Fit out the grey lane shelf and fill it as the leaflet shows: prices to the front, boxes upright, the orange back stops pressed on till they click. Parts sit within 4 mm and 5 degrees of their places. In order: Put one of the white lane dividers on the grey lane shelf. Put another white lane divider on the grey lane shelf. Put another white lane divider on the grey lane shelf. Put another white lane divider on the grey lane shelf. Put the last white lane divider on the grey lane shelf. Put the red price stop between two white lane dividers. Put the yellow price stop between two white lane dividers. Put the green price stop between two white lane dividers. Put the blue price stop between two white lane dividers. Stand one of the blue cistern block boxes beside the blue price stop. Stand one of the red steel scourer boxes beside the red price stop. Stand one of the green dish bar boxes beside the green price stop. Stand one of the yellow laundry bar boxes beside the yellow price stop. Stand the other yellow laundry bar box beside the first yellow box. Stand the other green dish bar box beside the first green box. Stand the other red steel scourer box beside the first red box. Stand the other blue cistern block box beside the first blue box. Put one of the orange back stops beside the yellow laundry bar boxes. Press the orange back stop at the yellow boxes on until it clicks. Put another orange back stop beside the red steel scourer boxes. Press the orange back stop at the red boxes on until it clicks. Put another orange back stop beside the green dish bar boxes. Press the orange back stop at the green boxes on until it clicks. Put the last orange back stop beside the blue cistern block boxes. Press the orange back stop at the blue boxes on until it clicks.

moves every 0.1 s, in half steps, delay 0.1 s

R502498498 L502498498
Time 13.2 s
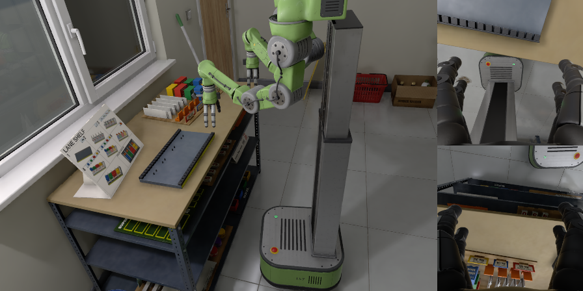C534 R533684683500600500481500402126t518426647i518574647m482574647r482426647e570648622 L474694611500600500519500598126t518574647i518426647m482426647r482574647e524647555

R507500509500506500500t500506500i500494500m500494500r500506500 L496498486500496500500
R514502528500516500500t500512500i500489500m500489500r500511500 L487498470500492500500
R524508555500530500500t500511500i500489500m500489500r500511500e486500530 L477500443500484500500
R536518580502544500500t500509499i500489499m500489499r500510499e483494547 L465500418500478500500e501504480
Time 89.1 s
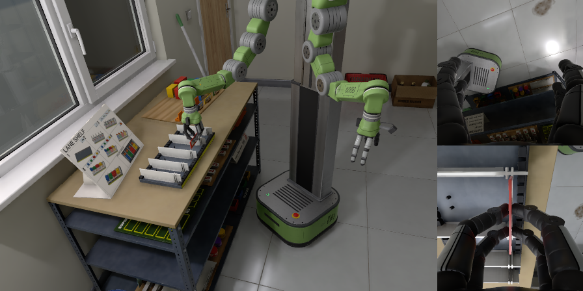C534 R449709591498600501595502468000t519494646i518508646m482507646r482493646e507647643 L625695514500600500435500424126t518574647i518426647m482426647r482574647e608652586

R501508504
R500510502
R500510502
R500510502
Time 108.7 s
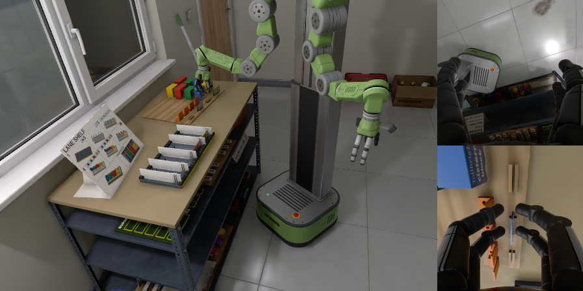C534 R458711730489599505590512458015t519485647i518515647m482515647r482484647e531663690 L625694514500600500435500424126t518574647i518426647m482426647r482574647e608652586

R557498623
R557500621502502500500
R555508609502504502500
R550518594
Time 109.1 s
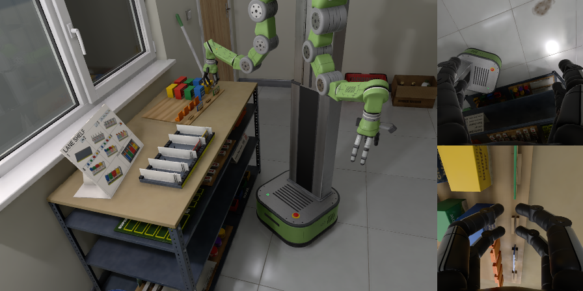C534 R469711755488599505589513456015t519485647i518515647m482515647r482484647e531661698 L625694514500600500435500424126t518574647i518426647m482426647r482574647e608652586

R534528562
R517532530
R505524507
R502510500502502500500
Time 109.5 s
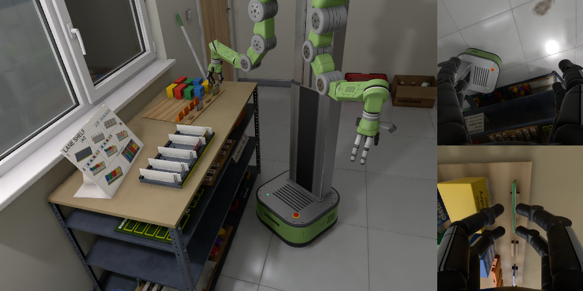C534 R475717766488599505589513456015t519485647i518515647m482515647r482484647e531661703 L625694514500600500435500424126t518574647i518426647m482426647r482574647e608652586

hold
hold
R502508500
R504520497
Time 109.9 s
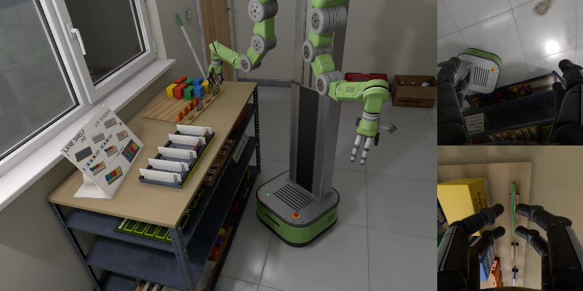C534 R475717766488599506588514455015t519485647i518515647m482515647r482484647e531661703 L625694514500600500435500424126t518574647i518426647m482426647r482574647e608652586

R504528497
R502528498502500502500
R500526500
R500522500t500503500i500497500m500497500r500503500
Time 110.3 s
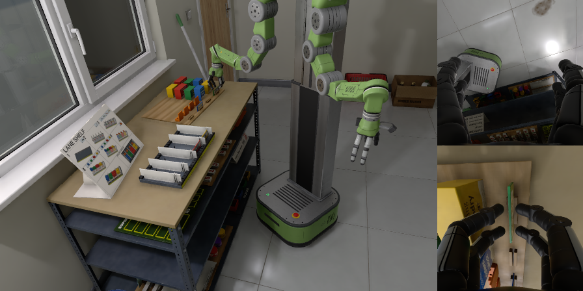C534 R475723766488599507588514455015t519485647i518515647m482515647r482484647e532663702 L625694514500600500435500424126t518574647i518426647m482426647r482574647e608652586

R502514500500500500500t500505500i500495500m500495500r500505500
R502506500r500505500
Rt500505500i500495500m500495500r500505500
Rt500505500i500495500m500495500r500506500
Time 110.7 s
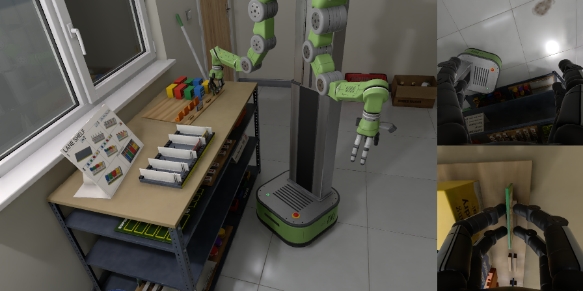C534 R475726766488599507588514455006t519489647i518511647m482511647r482489647e532663702 L625694514500600500435500424126t518574647i518426647m482426647r482574647e608652586

Rt500505500i500495500m500495500r500505500
Rt499500500i500499500m500495500r500505500
Rt500505497i500491496m500492496r500508496
Rt500511494i500483491m500484491r500517491
Rt500517491i500477487m500477486r500523486
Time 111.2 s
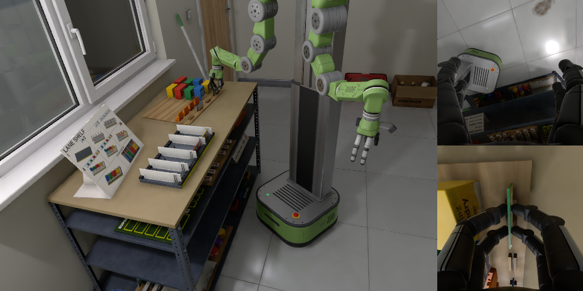C534 R475726766488599507588514455001t518492647i518509647m482508647r482492648e532663702 L625694514500600500435500424126t518574647i518426647m482426647r482574647e608652586

Rm500478488
Rt500515492r500521488
R500496500
R500482500
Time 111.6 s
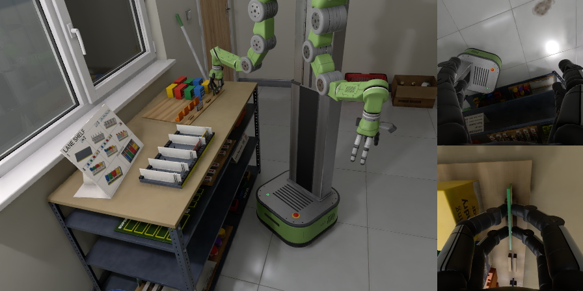C534 R475726766488599507588514455000t518493646i518507646m482507646r482494646e532663702 L625694514500600500435500424126t518574647i518426647m482426647r482574647e608652586

R499464494
R489450469
R477446439498498498500
R464454408
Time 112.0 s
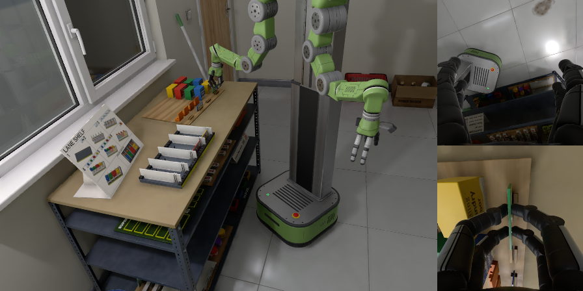C534 R475720763487599507588514455000t518493646i518507646m482507646r482494646e532663700 L625694514500600500435500424126t518574647i518426647m482426647r482574647e608652586

R457468391497498496500
R456476381497498496500
R456476379497496496500
R458476379
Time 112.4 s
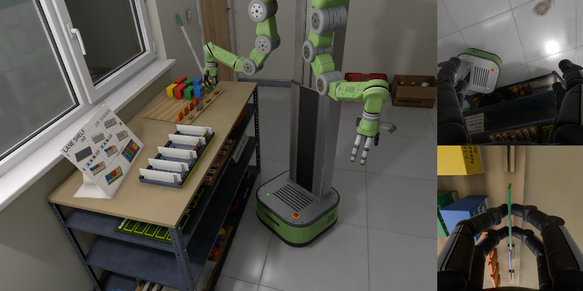C534 R467712742489599506589512456000t518493646i518507646m482507646r482494646e533663693 L625694514500600500435500424126t518574647i518426647m482426647r482574647e608652586

R460478379498498498500
R463478378497498496500
R465478378495496497500
R469476377
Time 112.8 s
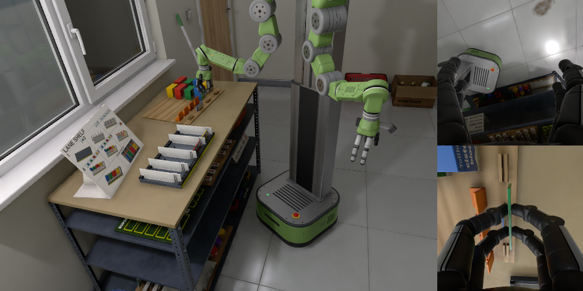C534 R458707717491599506590511458000t518493646i518507646m482507646r482494646e534663687 L625694514500600500435500424126t518574647i518426647m482426647r482574647e608652586

R473476377496498499500
R481476375495498497500
R487476375497496496500
R497476373497496496500
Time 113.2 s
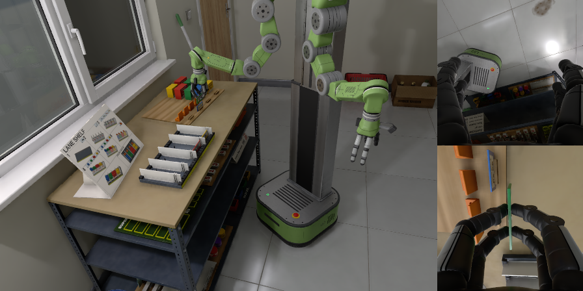C534 R453702692493600505591509459000t518493646i518507646m482507646r482494646e531661683 L624694514500600500435500424126t518574647i518426647m482426647r482574647e608652586

R505476372
R515476374495498497500
R520476376
R520476376495498497500
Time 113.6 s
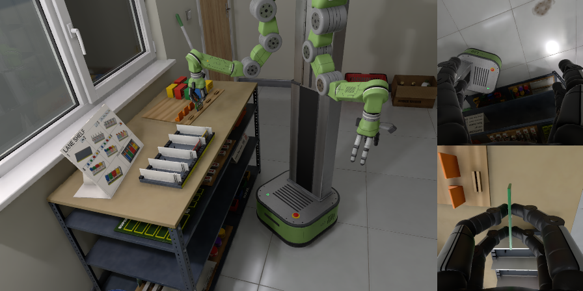C534 R454697665495600504592507461000t518493646i518507646m482507646r482494646e528659677 L624694514500600500435500424126t518574647i518426647m482426647r482574647e608652586

R520474376495496497500
R518476376
R515476374497498496500
R515476374497498496500
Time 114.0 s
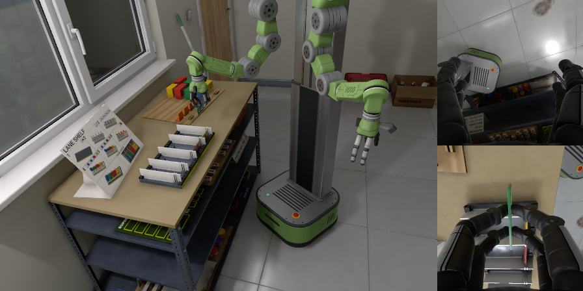C534 R458692640496600503593505463000t518493646i518507646m482507646r482494646e525656670 L625694514500600500435500424126t518574647i518426647m482426647r482574647e608652586

R514474377497496496500
R514474377
R514474377495498497500
R513476385
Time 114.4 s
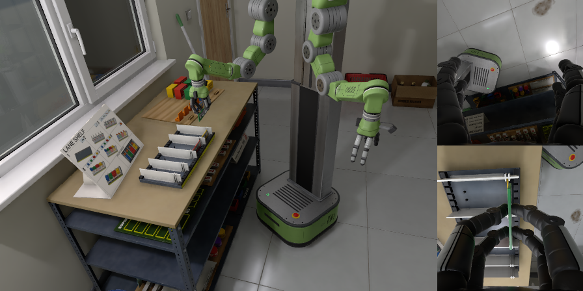C534 R460687613498600503593502464000t518493646i518507646m482507646r482494646e518651657 L625694514500600500435500424126t518574647i518426647m482426647r482574647e608652586

R509478398496498499500
R507484424
R505488451498498498500
R505492477
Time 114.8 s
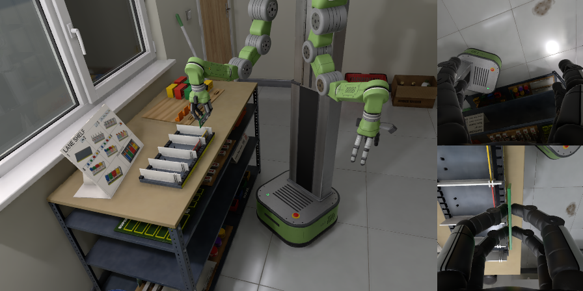C534 R463684592500600501594501465000t518493646i518507646m482507646r482494646e513646644 L625695513500600500435500424126t518574647i518426647m482426647r482574647e608652586

hold
R500498502
Re507470509
Re507470509
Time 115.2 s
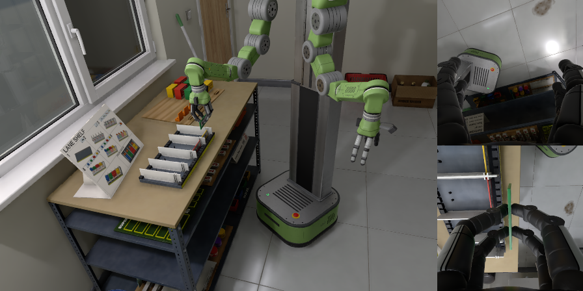C534 R463683589501600501594500466000t518493646i518507646m482507646r482494646e512645642 L625694514500600500435500424126t518574647i518426647m482426647r482574647e608652586

Re507472509
Re507472509
R501498504
R501498506
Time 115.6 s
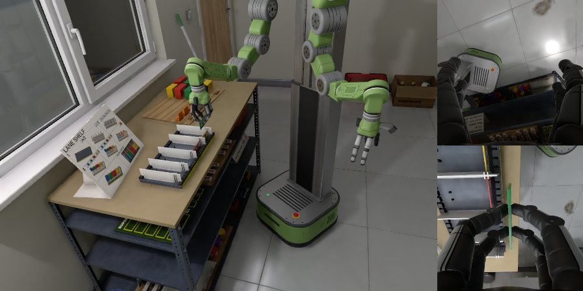C534 R463683588501600501594500466000t518493646i518507646m482507646r482494646e512645642 L625695513500600500435500424126t518574647i518426647m482426647r482574647e608652586

hold
Rt500514493m499478487
Re507470509
Re507470509
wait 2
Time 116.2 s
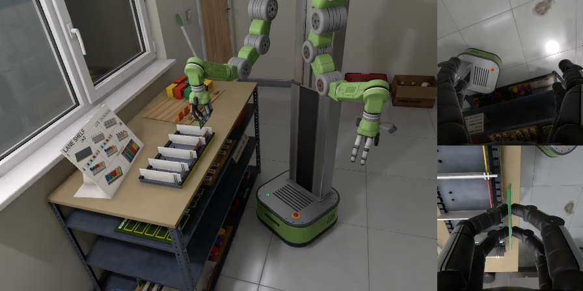C534 R463683589501600501594500466000t518493646i518507646m482507646r482493646e512645642 L625695514500600500435500424126t518574647i518426647m482426647r482574647e608652586

B502500500
B511502500
B523504500
B535506500
B543507500
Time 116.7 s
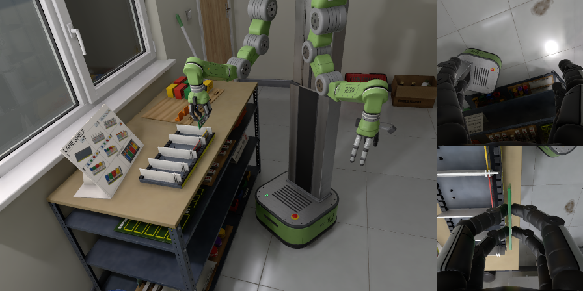C534 R461682587500600500594500466000t518493646i518507646m482507646r482493646e509645639 L623694512499600500435499424126t518574647i518426647m482426647r482574647e605652583

B548508500
R493504497500500500500 B548508500
B542507500
B533505500
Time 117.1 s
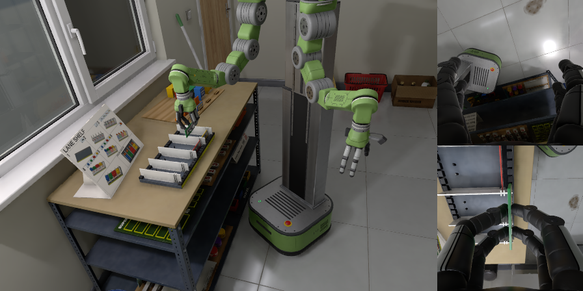C534 R445683572501600501594500466000t518493646i518507646m482507646r482493646e495645626 L607695497500600500435500424126t518574647i518426647m482426647r482574647e591652570

B521504500
hold
hold
hold
